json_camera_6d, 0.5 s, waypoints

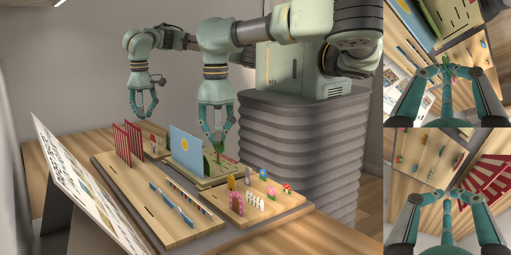R -166 -46 1064, 4 96 29, -86 18 -47, 15, tips 0 -15 146, 13 8 147, -13 8 147. L 63 27 761, 4 96 29, 86 -18 47, 0, tips 0 10 145, 6 -4 145, -5 -3 145. Base. Camera 408, -4 -96 -28
{"right": {"position": [-0.166, -0.046, 1.064], "rotation": [0.503, 0.226, -0.834, -0.863, 0.179, -0.472], "gripper": 0.015, "thumb": [0.000, -0.015, 0.146], "index": [0.013, 0.008, 0.147], "middle": [-0.013, 0.008, 0.147]}, "left": {"position": [0.063, 0.027, 0.761], "rotation": [-0.504, -0.227, 0.833, 0.863, -0.179, 0.473], "gripper": 0.000, "thumb": [0.000, 0.010, 0.145], "index": [0.006, -0.004, 0.145], "middle": [-0.005, -0.003, 0.145]}, "base": [0.000, 0.000, 0.000]}

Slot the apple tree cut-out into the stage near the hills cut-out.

{"right": {"position": [-0.166, -0.046, 1.065], "rotation": [0.504, 0.226, -0.834, -0.863, 0.179, -0.473], "gripper": 0.015, "thumb": [0.000, -0.016, 0.146], "index": [0.013, 0.008, 0.147], "middle": [-0.013, 0.007, 0.146]}, "left": {"position": [0.031, -0.003, 0.876], "rotation": [-0.504, -0.227, 0.833, 0.862, -0.183, 0.472], "gripper": 0.008, "thumb": [0.000, -0.005, 0.137], "index": [-0.013, 0.008, 0.131], "middle": [0.013, 0.008, 0.131]}, "base": [0.000, 0.000, 0.000]}
